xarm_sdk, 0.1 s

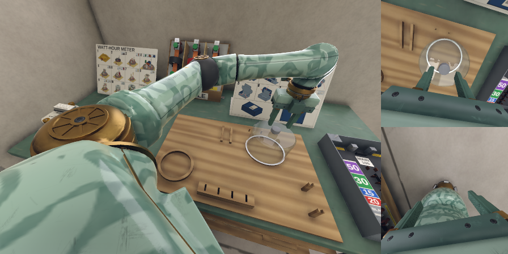R 167 -253 440, -1 0 -100, -63 -78 0, 110. L 582 223 1027, 0 1 -100, 70 -72 0, 50. Base. Head 58 44. Camera 112 70 1370, 38 61 -69, 85 -52 0
right.set_servo_cartesian([167.3, -253.1, 440.3, 179.8, 0.5, -39.0])
right.set_gripper_position(850)
left.set_servo_cartesian([582.1, 223.2, 1026.6, -179.9, -0.5, 44.0])
left.set_gripper_position(387)
base.move(0.0, 0.0, 0.0)
head.move(58.4, 44.0)

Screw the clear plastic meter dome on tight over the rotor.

right.set_servo_cartesian([167.2, -253.0, 440.3, 179.8, 0.5, -39.0])
left.set_servo_cartesian([582.0, 222.3, 1013.1, -179.9, -0.5, 44.0])
base.move(0.1, -0.1, 0.0)
